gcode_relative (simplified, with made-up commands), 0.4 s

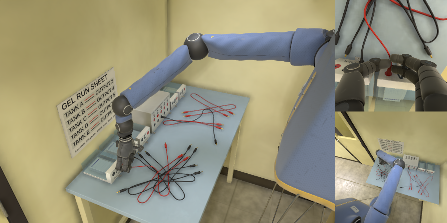R 814 116 44, 5 2 -100, -20 98 0, 0, tips 0 -12 159, 15 7 159, -15 11 161. Base. Camera 136 843 1016, 43 -71 -55, -86 -51 -2

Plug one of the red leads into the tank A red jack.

G91 G1 X2.1 Y-0.1 Z-0.5
M100 (middle) 0.0 -0.9 0.0
